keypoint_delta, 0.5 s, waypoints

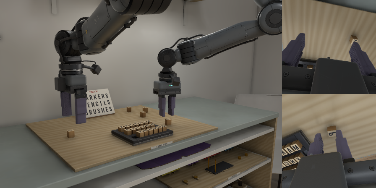R 100 237 943, 0 100 0, 91 0 41, 29. L -199 192 725, 0 100 0, -61 0 80, 94. Base. Camera 296, 0 17 98, 100 0 0

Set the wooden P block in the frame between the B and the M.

R503502506501500497499500501 L500500500499500499499500499 B500500500
